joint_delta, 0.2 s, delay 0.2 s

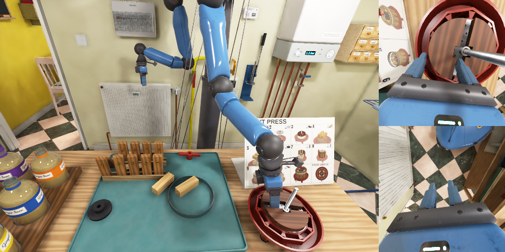R joints 14 -22 133 0 -111 -14, 284 -267 200, 0 0 -100, 0 100 0, 30. L joints 87 21 63 -15 -76 -116, 48 727 84, -25 15 -96, 53 85 0, 73. Torso joints 829. Base. Camera 507 968 617, -37 -76 -53, -91 41 5

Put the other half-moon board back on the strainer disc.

R502500500500500498500 L511470551524519491505 B500500500
